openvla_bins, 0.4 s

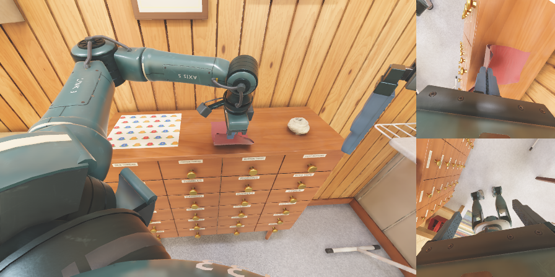R 215 29 165, 0 78 63, 75 42 -51, 110. L 68 -14 513, -1 55 84, -7 -83 55, 2. Camera 379, 0 -78 -63

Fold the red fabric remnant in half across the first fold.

128 128 128 128 128 128 255 126 108 141 90 129 127 0
